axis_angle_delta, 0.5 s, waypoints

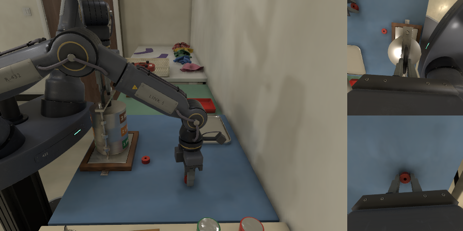R 589 52 15, 0 0 -100, 46 -89 0, 28. L 276 116 253, 0 0 -100, -94 -34 0, 11. Base. Camera 704 -469 502, -27 85 -45, 95 31 1

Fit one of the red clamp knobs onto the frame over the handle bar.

right position: 0.1 -0.1 0.0; rotation: -0.12 0.32 0.94 0.4; gripper: 0.0
left position: 0.0 0.1 -0.1; rotation: -0.38 0.55 0.74 0.6; gripper: 2.2
base: 0.0 0.0 0.0
